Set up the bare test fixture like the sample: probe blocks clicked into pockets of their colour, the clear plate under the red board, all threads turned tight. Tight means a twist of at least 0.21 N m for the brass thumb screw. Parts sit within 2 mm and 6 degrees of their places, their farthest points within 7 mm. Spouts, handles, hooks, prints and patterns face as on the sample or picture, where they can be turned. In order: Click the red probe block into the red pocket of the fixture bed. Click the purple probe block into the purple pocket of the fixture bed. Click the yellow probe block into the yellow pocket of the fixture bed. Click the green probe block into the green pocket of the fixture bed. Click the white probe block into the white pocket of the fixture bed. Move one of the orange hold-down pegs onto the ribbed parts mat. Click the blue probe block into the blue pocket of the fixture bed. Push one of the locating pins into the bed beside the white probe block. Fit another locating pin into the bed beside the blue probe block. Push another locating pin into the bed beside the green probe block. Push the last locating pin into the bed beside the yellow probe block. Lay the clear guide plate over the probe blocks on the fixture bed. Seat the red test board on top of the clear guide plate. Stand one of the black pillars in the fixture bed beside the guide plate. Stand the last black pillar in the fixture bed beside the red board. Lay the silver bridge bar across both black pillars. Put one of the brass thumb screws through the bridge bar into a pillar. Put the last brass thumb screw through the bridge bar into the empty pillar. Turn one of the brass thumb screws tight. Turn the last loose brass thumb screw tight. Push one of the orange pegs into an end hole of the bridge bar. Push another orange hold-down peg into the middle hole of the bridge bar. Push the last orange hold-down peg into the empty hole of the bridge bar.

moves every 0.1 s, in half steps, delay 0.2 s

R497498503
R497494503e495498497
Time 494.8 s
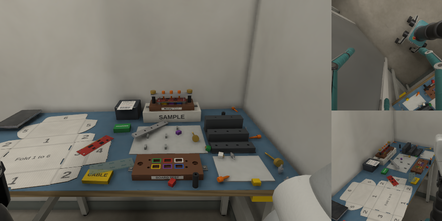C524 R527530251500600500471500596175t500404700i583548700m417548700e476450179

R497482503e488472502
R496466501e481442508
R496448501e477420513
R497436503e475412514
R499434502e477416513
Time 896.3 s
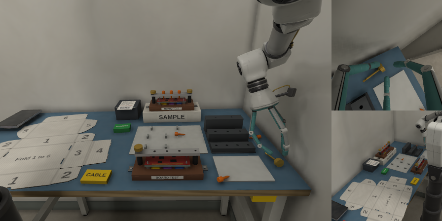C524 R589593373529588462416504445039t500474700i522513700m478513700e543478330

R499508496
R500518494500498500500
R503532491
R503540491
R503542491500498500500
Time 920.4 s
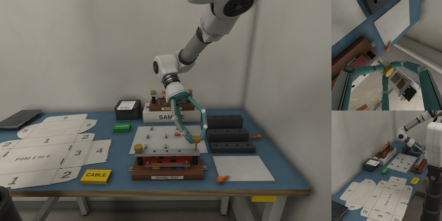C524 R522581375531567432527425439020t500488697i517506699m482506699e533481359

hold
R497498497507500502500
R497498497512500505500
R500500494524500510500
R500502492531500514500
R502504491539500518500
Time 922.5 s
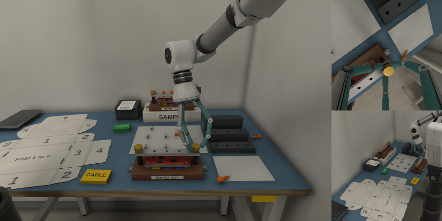C524 R522587375515594469538465414028t500483698i520507699m479508699e544473328

Rt500497501
Rt500498501i500501500
Ri500501500
Rm500501500
R498498499
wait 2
R498492499502500499500
R498484499504500501500
R499476496512500505500t500505499i494497499m505497499
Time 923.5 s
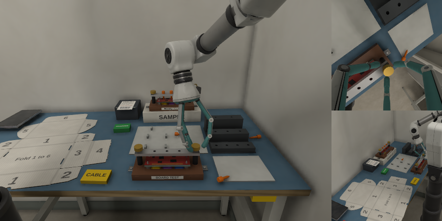C524 R522587375515594469538465414039t500474700i523513699m478513699e544473329

R500472492517500509500t500501500i499500500m501499500
R502472487525500513500t500504499i495498499m504497499
R504476486532500515500t500498501i502501501m498501501
R506486484534500517500
R504498486534500517500
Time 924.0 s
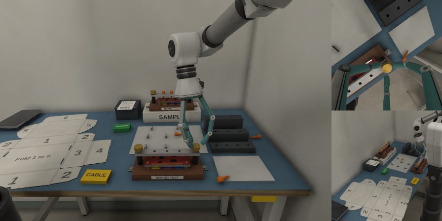C524 R522583374510597479539477411032t500477699i519511699m481511699e545471320

R503512489527500513500
R502520491519500509500
R498524494
R499522496505500503500
R498514499502500501500
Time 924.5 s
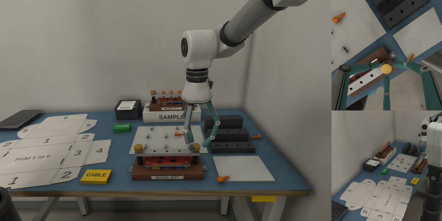C524 R522585373501600498541498409037t500475700i521512700m479512700e545467302

hold
hold
hold
R497498497500486500500t500502500i498499500m501499500
R498498499500472500500i499500500
R498498499500460500500
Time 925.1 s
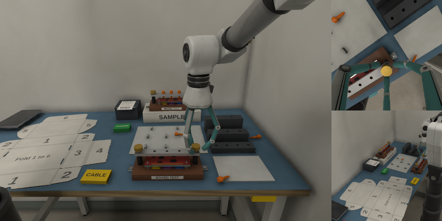C524 R522587373500600500541500409037t500475700i521512700m479512700e545467302

R498498499500456500500
R498498499500454500500
R498498499500450500500
R498498499500426500500
R498498499500400500500e496502495
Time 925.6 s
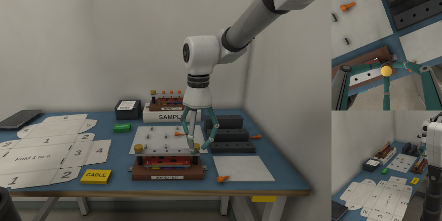C524 R522587373500600500562500421034t500477700i520512700m480511700e545467302

R498498499500378500500
R498496499500368500500
R497496497500364500500
R495496497501364502500
R495498497501364502500
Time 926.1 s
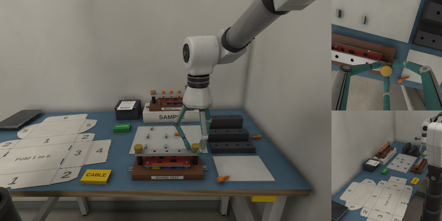C524 R522588374500600500598500478034t500477700i520512700m480511700e545467302

R498498499501364502500
R498498499500364500500
R498498499500364500500
R498498499500364500500
R498498499500370500500
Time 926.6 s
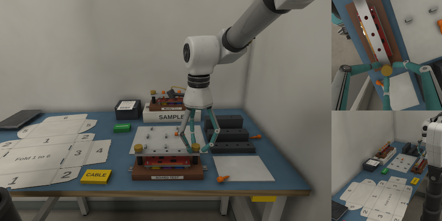C524 R522587373500600500574500568034t500477700i520512700m480511700e545466302

R498498499500406500500
R498496499500446500500
hold
Rt500504500i497498500m503499500
Rt500506500i495497500m505498500
